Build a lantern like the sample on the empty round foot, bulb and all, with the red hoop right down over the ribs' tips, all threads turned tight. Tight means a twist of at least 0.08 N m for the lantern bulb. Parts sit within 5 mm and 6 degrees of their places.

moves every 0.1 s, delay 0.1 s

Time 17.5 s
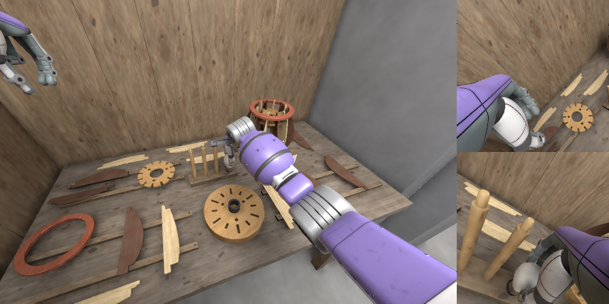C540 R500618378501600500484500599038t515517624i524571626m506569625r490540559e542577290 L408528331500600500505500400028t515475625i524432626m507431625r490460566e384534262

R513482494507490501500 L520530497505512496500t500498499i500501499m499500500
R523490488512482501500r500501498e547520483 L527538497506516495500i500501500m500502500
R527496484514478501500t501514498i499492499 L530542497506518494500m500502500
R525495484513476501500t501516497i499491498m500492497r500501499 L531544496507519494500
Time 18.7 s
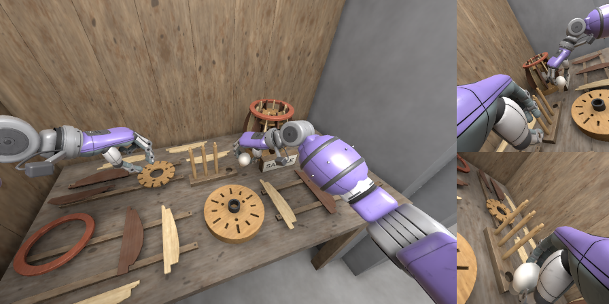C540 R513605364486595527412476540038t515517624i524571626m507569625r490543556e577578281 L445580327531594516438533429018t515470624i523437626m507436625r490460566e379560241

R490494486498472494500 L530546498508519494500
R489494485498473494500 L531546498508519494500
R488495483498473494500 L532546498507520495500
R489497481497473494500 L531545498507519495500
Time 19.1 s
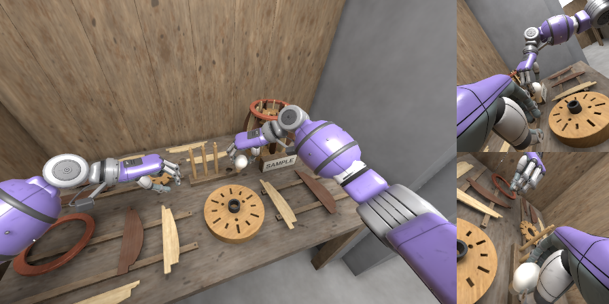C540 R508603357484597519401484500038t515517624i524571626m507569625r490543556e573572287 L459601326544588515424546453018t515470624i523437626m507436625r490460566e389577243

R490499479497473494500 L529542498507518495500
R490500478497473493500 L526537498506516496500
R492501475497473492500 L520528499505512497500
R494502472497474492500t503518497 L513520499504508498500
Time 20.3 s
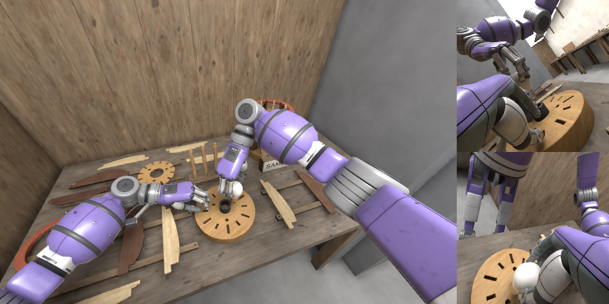C540 R502605329503600501441503419038t516517624i524571626m506569625r490543556e558564296 L476625325557582509419558488018t515470624i523437626m507436625r490460566e409592252

R500499500t500512498 L498499499500501501500
R497495499504502498500 L489496497498502502500
R495490497509503496500 L478492495497504504500
R498485494510505494500 L464490496497507504500
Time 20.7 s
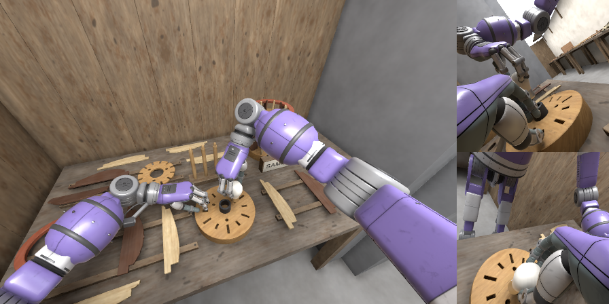C540 R502605329504600503440505420038t515517624i524571625m506569625r490543556e558564295 L474624324556583507418556489018t515470624i523437626m507436625r490460566e408591252

R500485492506505493500e512490502 L452491498498510502500
R494498497497501499500e499490505 L446496502501513501500
R485512502489497506500 L449500503503513500500
R482515505489495508500 L483504497502505499500
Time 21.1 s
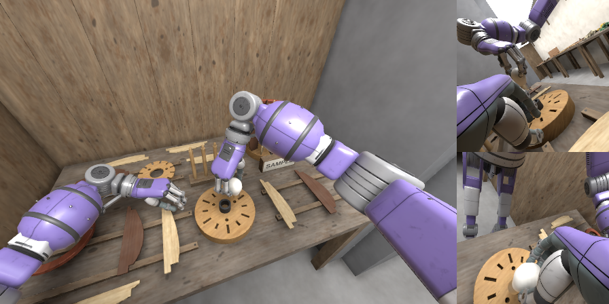C540 R501600327511599510437515424038t515517624i524571625m506569625r490543556e561561297 L455620323553585498415553500018t515470624i523437626m507436625r490460566e403584257

R485511503493496506500e481499502 L521506491500496497500e498508485
R492505501497498503500 L542504496500492497500
L544501506500490498500
L533504508500489498500
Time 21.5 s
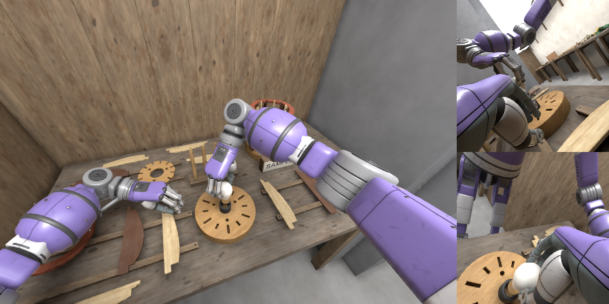C540 R494605328502600499440500420038t515517624i524571625m506569625r490543556e553561298 L459622322556583500417556500018t515470624i523437626m507436625r490460566e403586255

L519508505501489498500
L507506502501493499500
L502502500
hold
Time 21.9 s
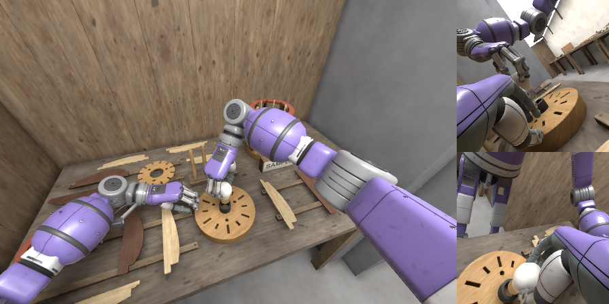C540 R494605328502600499440500420038t515517624i524571625m506569625r490543556e553561297 L468624324557582508419558488018t515470624i523437626m507436625r490460566e406590251

hold
R500505500499500501500 L501507500
R500510500 L501514499
R500512500 L501514499
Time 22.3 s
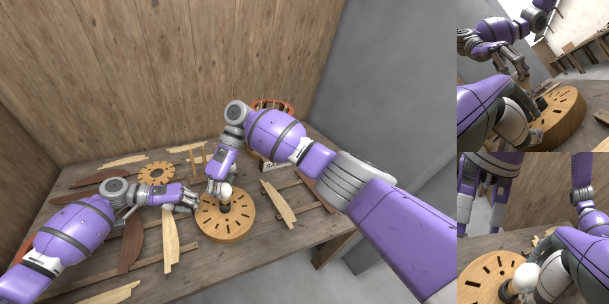C540 R494607328501600498440499420038t515517624i524571625m506569625r490543556e553562297 L469626325557582508419558488018t515470624i523437626m507436625r490460566e406591251

R501510500 L500509500
R501510500 L500507500500500501500
R500509500 L501506500
R500506500
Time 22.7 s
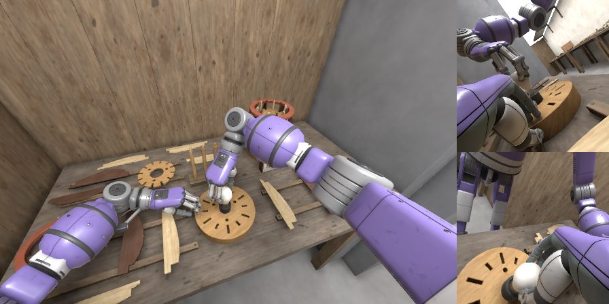C540 R495611328501600498440499420038t515517624i524571625m506569625r490543556e552564296 L469630324556582508419557488018t515470624i523437626m507436625r490460566e408592251

hold
hold
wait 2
R499501501500502500500m501495498
R500501501500515500500
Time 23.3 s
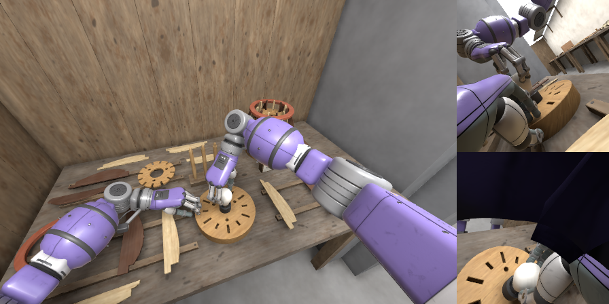C540 R495612328501600498440499420038t515517624i524571625m506569625r490543556e552564296 L469631324557582509419557488018t515470624i524437626m507436625r490460566e408592251

R500501501500529500500t500514498i498493499
R501501502500539500500t500516497i498492498m500494498 Lm499501501
R501501502500545500500t501517497i498491498m499493498e541514483
R501501502500547500500t501518497
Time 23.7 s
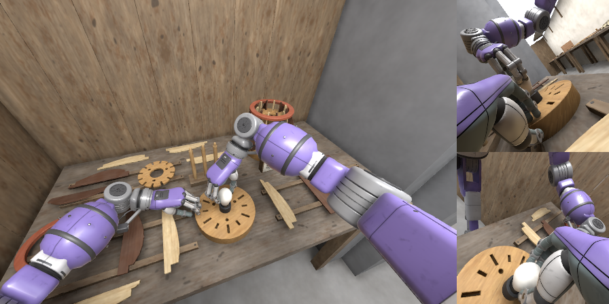C540 R494612329501600498414500448038t515517624i524571625m507569625r490543556e562569293 L469631324557582509419557488018t515470624i524437626m506436625r490460566e408592251

R502501501500547501500 Lm500501500
R502501501500548501500
R502501501500548500500
R502502500500547500500 Lm501502499
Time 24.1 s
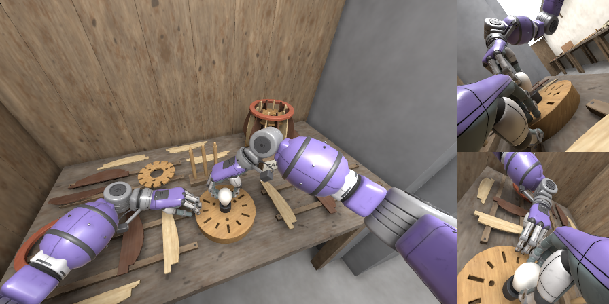C540 R495612329499600498402499518038t515517624i524571625m506569625r490543556e577574284 L469630324557582509419557488018t515470624i524437626m506436626r490460566e408592251

R502502500500548501500
R502501500499548501500
R501501500499548500500
R501501499500547499500 Lm500503499
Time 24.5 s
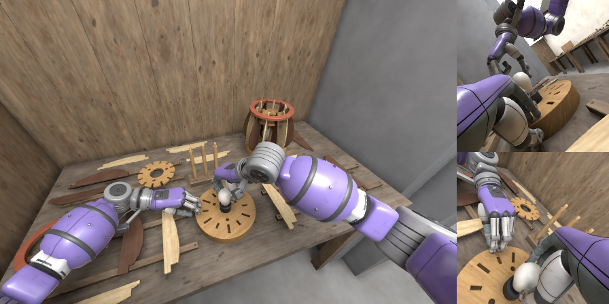C540 R496613329497600499438499578038t514517624i523571625m506569625r490543556e579580279 L469631324557582509419557488018t515470624i524437626m507436626r490460566e408592251

R501501499500548499500
R501501499500544500500 Lm499503499
R501501499500536499500
R500501499500522499500
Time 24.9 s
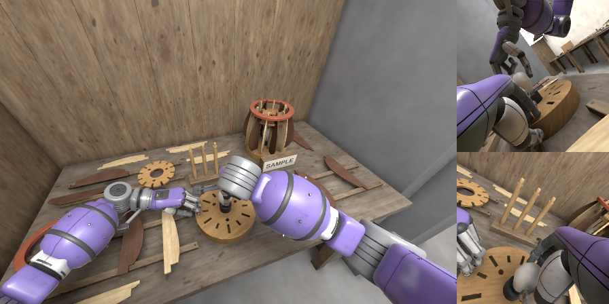C540 R496613329496600501501499600038t514517624i523571625m506569625r490543556e565588277 L469631324557582508419557488018t515470624i524437626m507436626r490460566e408592251

hold
R500501500499501499500 Lm500504499
hold
Rt502511498i499494499m500495498
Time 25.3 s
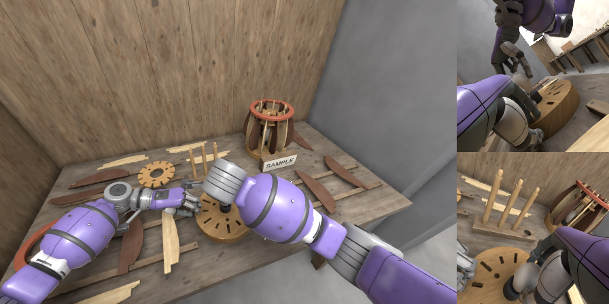C540 R496613329498600502520499598038t514517624i523571625m506569625r490543556e559590278 L469631324557582508419557489018t515470624i524437626m506436625r490460566e408592251

Rt501504500i500498500m500498500
Rt500499500i500501500m500501500
Ri500501500
Rt500499500i500502500m500502500
Rt500498500i500502500m500503500
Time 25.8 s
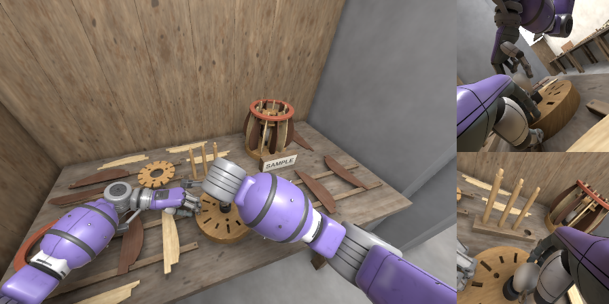C540 R496613329498600501520499598041t515515624i524573625m506570625r490543556e559589278 L469630324557582509419557489018t515470624i524437626m506437625r490460566e408592251

R500500500500498500500t500495500i500506500m500507500r500499501
R500500501500484500500t500496500m500508500r500499505e517494501
R499500501500467500500t501500500r500499505
R499499501499456499500r500499505
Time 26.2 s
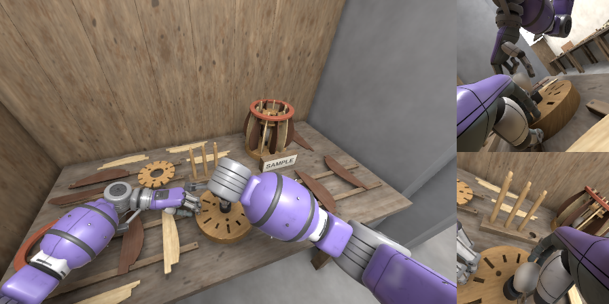C540 R496613329498600501503499600052t514511624i524578625m506578625r490542559e562589278 L469630324557582509419557489018t515470624i524437626m506437625r490460566e408592251

R499499500499451499500t500503500i500501500r500499505
R498498500500448499500r500499504 Lm500503499
R498498500500448500500t500501500r500499503
R499498500500447500500
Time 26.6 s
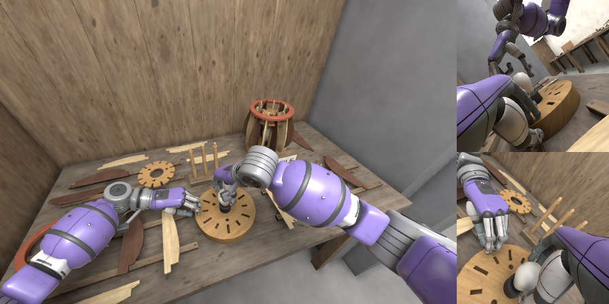C540 R496613329501600500435501576050t515514624i524579625m506580625r490540565e576581279 L469630324557582509419557489018t515470624i524437626m506437625r490460566e408592251

R500498500500447500500r500500501 Lm500502499
R500499500500449500500
R499499500500448501500
R499500499500448501500
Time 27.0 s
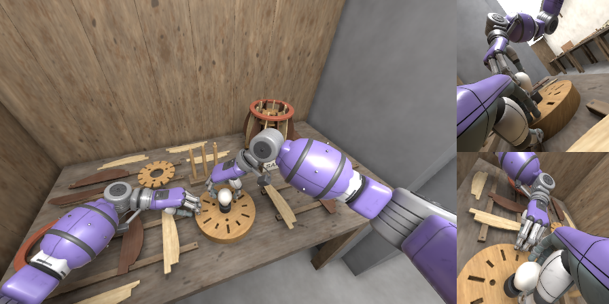C540 R496612329502600501401502516050t515514624i524579625m506580625r490540566e578573285 L469631324557582509419557489018t515470624i524437626m506437625r490460566e408592251

R500500499500447500500
R500499500500448500500
R500499500500449500500t500503500i500497500m500497500
R500500500500454500500t500505500i500495500m500495500
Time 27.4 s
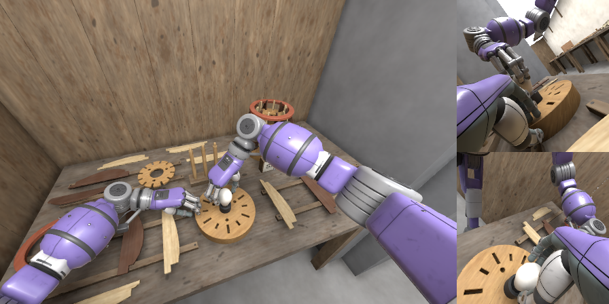C540 R496612328500600501425500434050t515514624i524579625m506580625r490540566e563567293 L469631324557582509419557488018t515470624i524437626m506437625r490460566e408592251

R500500500500461499500t500505500i500495500m500495500e463481512
R500500500500477499500t500505500i500495500m500495500
Rt500499500i500495500m500495500
R500500500501499500500i500495500m500495500 L500501500m500502500
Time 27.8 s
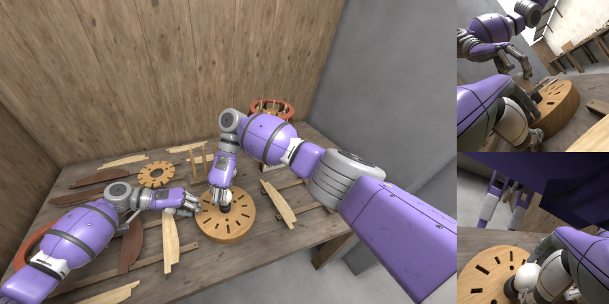C540 R496612328499600500463500407041t516518625i524573625m506574626r490540566e549560298 L469630324557582508419557488018t515470624i524437626m506437625r490460566e408592251

Rt500505499i500499499m500498499
Rt500514498i499497499m500497498r500500498 Lm500501500
R500501501500503499500t501520496i499494498m500494497r500500497
R500501500500516499500i499492499m500493498e516500499
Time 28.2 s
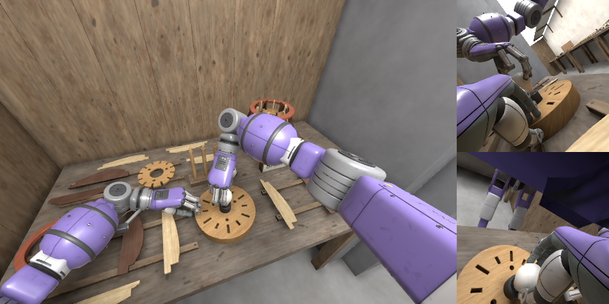C540 R496612328499600501463501407039t516519624i524572625m506573625r490540565e549560298 L469630324557582509419557488018t515470624i524437626m506437625r490460566e408592251

R499500500500532500500m500491498r500500497
R500500500500543501500r500500497
R500501501500549501500
R500501501500551500500i499492498r500500497
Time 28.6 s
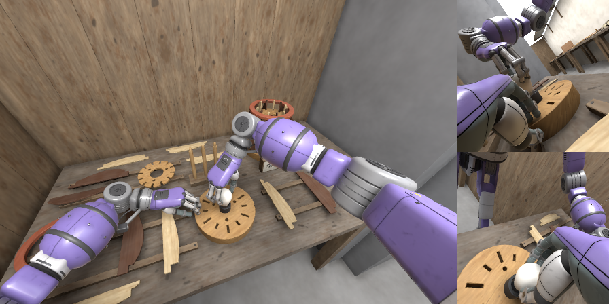C540 R495612328500600501422501437038t516519624i524572625m506573625r490540561e561563295 L469630324557582509419557488018t515470624i524437626m506437625r490460566e408592251

R500501501500553500500
R500501501500553500500
R500501502500552500500r500501498
R500500502500551501500 Lm500501501
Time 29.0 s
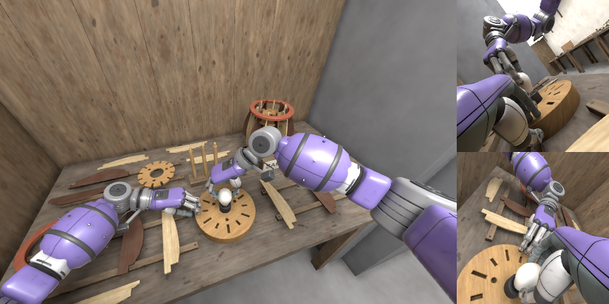C540 R495612329502600501401502511038t516519624i524572625m506573625r490540559e578568287 L469630324557582509419557488018t515470624i524437626m506437625r490460566e408592251

R500500501500551501500
R500501501500552500500r500501499
R500501501500552500500
R501500502500552500500
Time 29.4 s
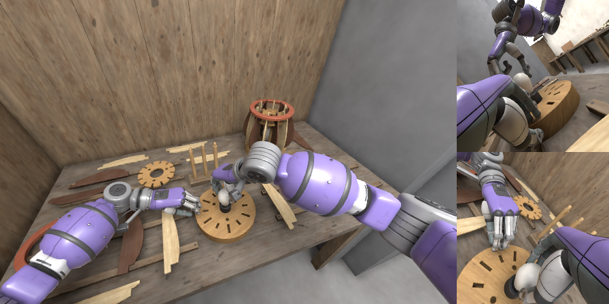C540 R495613329501600500437501577038t515519624i524572625m506573625r490542557e581573282 L469630324557582509419557488018t515470624i524437626m506436626r490460566e408592251

R501500502500552500500r500501499 Lm499502499
R501500501500549499500e461513506
R501500501500542499500
R500500501500526499500
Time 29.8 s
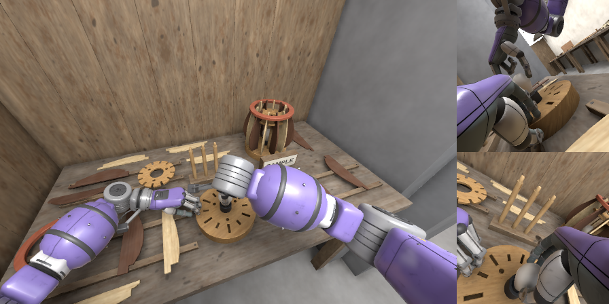C540 R496612329500600499504501600038t516519624i524572625m506573625r490543556e567581283 L469630324557582508419557489018t515470624i524437626m506436626r490460566e408592251

R500500500 Lm500503499
hold
Lm501504498
Rt501514498i499493499m500493498
Rt500505499i500498499m500497499
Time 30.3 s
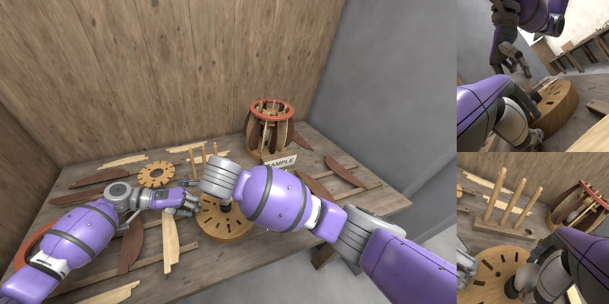C540 R496613329500600499520500598038t515519624i524572625m506573625r490543556e561583283 L469630324557582509419557488018t515470624i524437626m506436625r490460566e408592251

Rt500499500i500501500m500501500
R500500500500501500500t500499500
Rt500499500i500502500m500502500
Rt500498500i500502500m500502500
R500500500500498500500t500496500i500504500m500504500
R500500500500486500500
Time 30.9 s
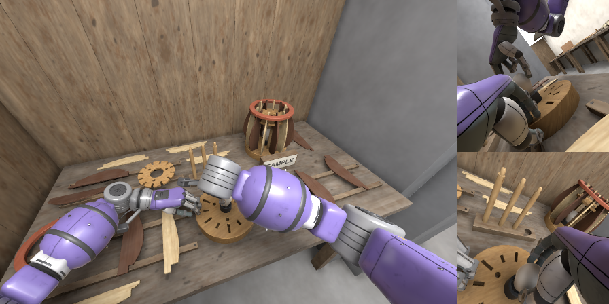C540 R496612329500600499520500598043t515517624i524574625m506575625r490543556e561583283 L469630324557582508419557488018t515470624i524437626m507437625r490460566e408592251

R500501500500471500500t500499500i500503500m500503500r500499504e528490499
R500500500500460500500i500502500r500498506 Lm499503500
R500500500499454500500r500497507
R500500500499452500500r500499505
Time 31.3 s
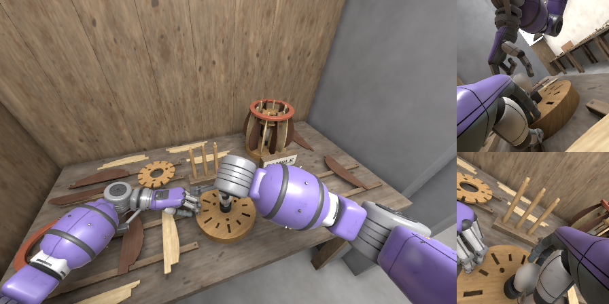C540 R496613329501600500482500598050t515514624i524578625m506579625r490542559e571579283 L469631324557582509419557489018t515470624i524437626m507437625r490460566e408592251

R500500501500451501500r500500504
R500500500500451501500
R500499500500451501500r500500502
R500499501499451501500 Lm500502500
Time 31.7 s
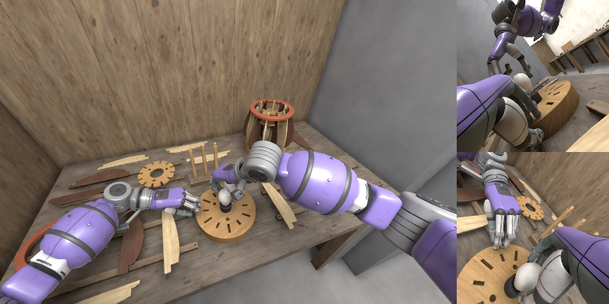C540 R496613329502600500421502561050t515514624i524579625m506579625r490541565e582572283 L469630324557582509419557489018t515470624i524437626m506437625r490460566e408592251

R499499501499452501500
R499500500499451501500
R500500500500451501500 Lm501502499
R500500500500451501500
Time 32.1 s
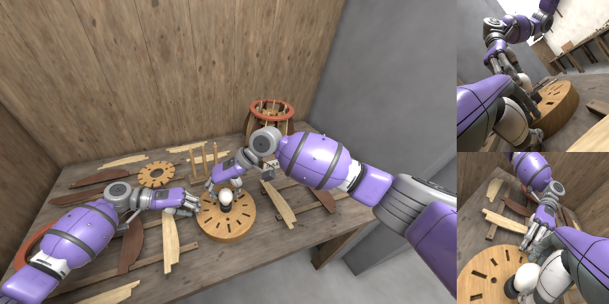C540 R496613329501600500400501491050t515514624i524579625m506579625r490540566e577566289 L469630324557582509419557489018t515470624i524437626m506437626r490460566e408592251

R500499499500451500500
R500499499500451499500 Lm500502499
R500500500501451499500t500502500i500498500m500497500
R500500500500455500500t500505500i500495500m500495500
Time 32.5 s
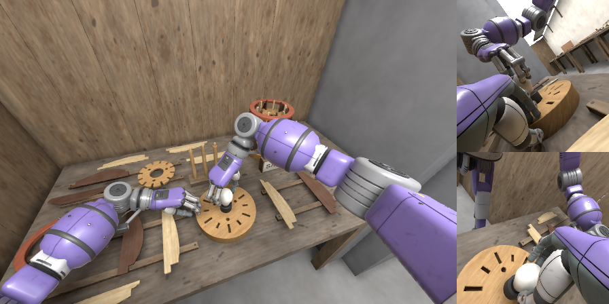C540 R496613328500600500432500427050t515514624i524579625m506579625r490540566e559563296 L469631324557582509419557488018t515470624i524437626m507437625r490460566e408592251

R501500500500462499500m500495500e462485507
R501500500501477499500t499500500i500496500m500495500
R500500500501491499500t499499500i500496500m500495500 Lm499502500
Ri500496500m500495500
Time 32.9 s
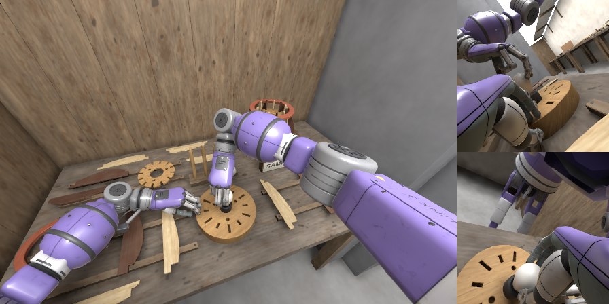C540 R496612328499600500479500402042t516517624i524574625m506574625r490540566e544557299 L469631324557582508419557488018t515470624i524437626m507436625r490460566e408592251

Ri500496501m500500499
Rt500502500i500501500m500499499
R500501501500502500500t500509499i499498500m500496499r500500499
R500501501500514500500t501515498i499495499m500492499r500500497
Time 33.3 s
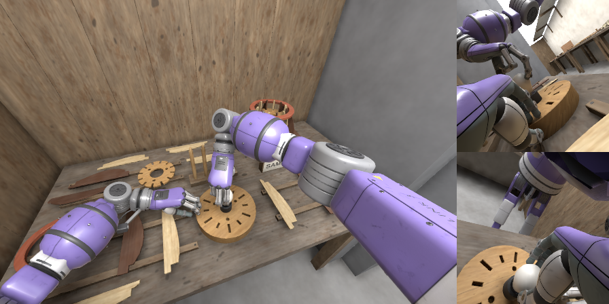C540 R496612328499600500480500402042t515515625i524571626m506572625r490540566e544557299 L469630324557582509419557489018t515470624i524437626m506436625r490460566e408592251

R500501500500529500500t501518497i499492498m500490498
R500501500500540500500i499492498m500491497r500500497
R500501500500546500500t501519497i499491498m500490497r500500497e546512489
R500501501500549500500 Lm500503499
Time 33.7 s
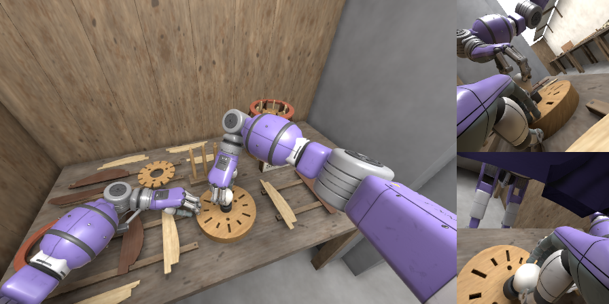C540 R496613328500600501446501416038t515517624i524570625m506570625r490541563e554561297 L469630324557582509419557489018t515470624i524437626m506436625r490460566e408592251

R500501501500548501500r500500497
R500501500500549501500
R500501500500549501500t502519496r500501497
R500501501500549500500e531502485
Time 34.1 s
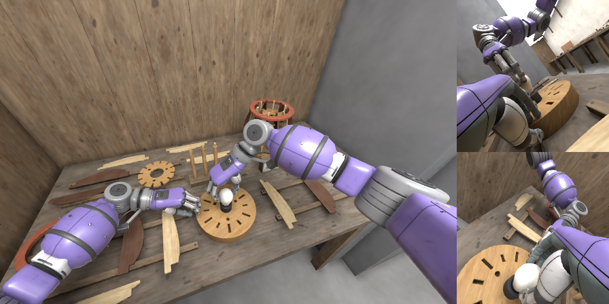C540 R496613329501600501403501474038t514518625i524570625m506570625r490541560e573566291 L469631325557582509419557489018t515470624i524437626m506437625r490460566e408592251

R500501500500548500500
R500501500500548501500t503519496r500501498
R500501500500549501500
R500501500500549500500 Lm501503499
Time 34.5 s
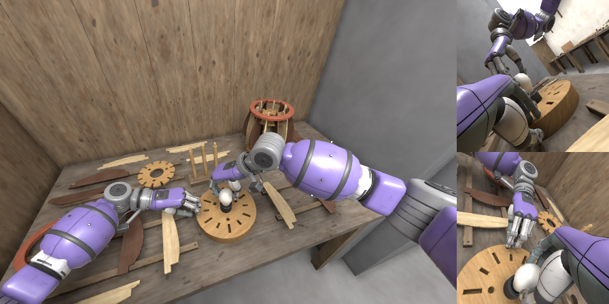C540 R496613329501600500411501546038t514518624i524570625m506570625r490542557e583568285 L469631324557582508419557489018t515470624i524437626m506436625r490460566e408592251

R499501500500550500500
R499501501500548500500
R500501501500548500500
R500501500500545499500
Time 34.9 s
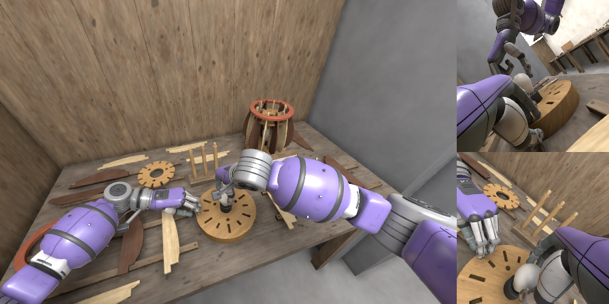C540 R496613329500600499465501594038t515517624i524570625m506570625r490542556e576576283 L469631325557582509419557488018t515470624i524437626m507437625r490460566e408592251

R499501500500538499500 Lm499502500
R499501500500523499500e478504504
hold
R499500500500501499500
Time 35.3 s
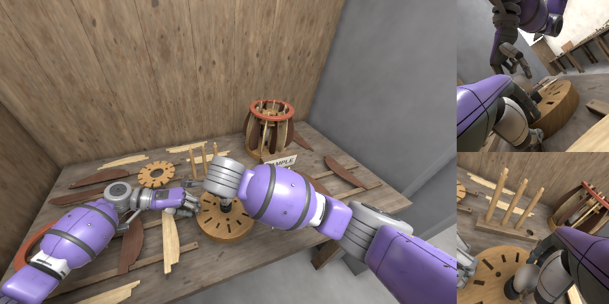C540 R496613329499600500519501598038t514517624i524570625m506570625r490542556e563581285 L469631324557582509419557489018t515470624i524437626m507437625r490460566e408592251

hold
Rt503515498i499493499m500492498r500501500
Rt501506499i500497499m500497499
Rt500499500i500501500m500501500r500499500
R500501500500501500500t500499500i500501500m500501500r500499500
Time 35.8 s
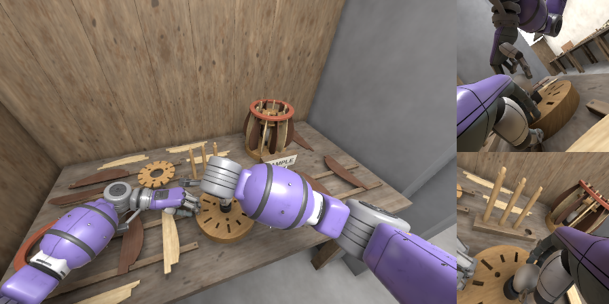C540 R496613329500600500520500598039t515517624i524571625m506571626r490543556e562581285 L469630324557582509419557488018t515470624i524437626m506437625r490460566e408592251

Rt500498500i500502500m500502500 Lm500501500
Rt500498500i500502500m500502500
R500500500500498500500t500495500i500506500m500506500r500500501
R500500500500486500500t500497500i500506500m500507500r500499505 Lm500501500
